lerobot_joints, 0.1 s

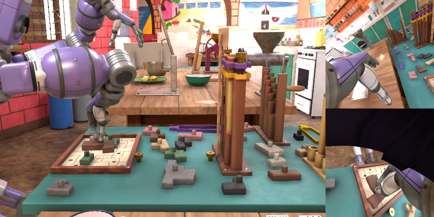R joints -30 108 71 85 132 -100 -99, 448 -362 858, 1 -1 -100, -43 90 -1, 1, tips 15 36 124, 16 60 125, 7 44 63, -10 43 56. L joints 142 16 -52 82 61 -115 52, 580 49 1094, 0 0 -100, -100 0 0, 96, tips 15 12 123, 21 -106 124, 4 -106 125, -13 -107 122. Torso joints 231. Base. Camera 434 -1221 1128, 22 95 -22, 97 -23 -1
{"right_j1.pos": -30.0, "right_j2.pos": 107.9, "right_j3.pos": 71.2, "right_j4.pos": 85.2, "right_j5.pos": 132.4, "right_j6.pos": -99.9, "right_j7.pos": -99.0, "right_grip.pos": 1, "right_thumb_x.pos": 15.1, "right_thumb_y.pos": 36.0, "right_thumb_z.pos": 124.1, "right_index_x.pos": 16.2, "right_index_y.pos": 60.1, "right_index_z.pos": 124.8, "right_middle_x.pos": 6.8, "right_middle_y.pos": 44.3, "right_middle_z.pos": 62.8, "right_ring_x.pos": -9.8, "right_ring_y.pos": 42.5, "right_ring_z.pos": 56.3, "left_j1.pos": 142.0, "left_j2.pos": 16.4, "left_j3.pos": -52.1, "left_j4.pos": 82.4, "left_j5.pos": 61.4, "left_j6.pos": -115.1, "left_j7.pos": 52.0, "left_grip.pos": 100, "left_thumb_x.pos": 15.1, "left_thumb_y.pos": 12.0, "left_thumb_z.pos": 123.1, "left_index_x.pos": 21.1, "left_index_y.pos": -105.7, "left_index_z.pos": 124.2, "left_middle_x.pos": 4.0, "left_middle_y.pos": -106.2, "left_middle_z.pos": 125.3, "left_ring_x.pos": -12.5, "left_ring_y.pos": -106.9, "left_ring_z.pos": 121.5, "t1.pos": 231.4, "forward.pos": 0.0, "left.pos": 0.0, "turn_left.pos": 0.0}

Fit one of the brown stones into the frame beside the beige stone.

{"right_j1.pos": -30.4, "right_j2.pos": 113.1, "right_j3.pos": 71.2, "right_j4.pos": 91.6, "right_j5.pos": 134.4, "right_j6.pos": -101.1, "right_j7.pos": -103.5, "right_grip.pos": 0, "right_thumb_x.pos": 15.9, "right_thumb_y.pos": 47.6, "right_thumb_z.pos": 120.4, "right_index_x.pos": 17.4, "right_index_y.pos": 49.6, "right_index_z.pos": 121.6, "right_middle_x.pos": 6.7, "right_middle_y.pos": 44.3, "right_middle_z.pos": 62.7, "right_ring_x.pos": -9.8, "right_ring_y.pos": 42.6, "right_ring_z.pos": 56.2, "left_j1.pos": 142.0, "left_j2.pos": 16.4, "left_j3.pos": -52.1, "left_j4.pos": 82.4, "left_j5.pos": 61.4, "left_j6.pos": -115.1, "left_j7.pos": 52.0, "left_grip.pos": 100, "left_thumb_x.pos": 15.1, "left_thumb_y.pos": 12.0, "left_thumb_z.pos": 123.1, "left_index_x.pos": 21.1, "left_index_y.pos": -105.7, "left_index_z.pos": 124.2, "left_middle_x.pos": 4.0, "left_middle_y.pos": -106.2, "left_middle_z.pos": 125.3, "left_ring_x.pos": -12.5, "left_ring_y.pos": -106.9, "left_ring_z.pos": 121.5, "t1.pos": 231.4, "forward.pos": -0.2, "left.pos": -0.1, "turn_left.pos": 0.0}
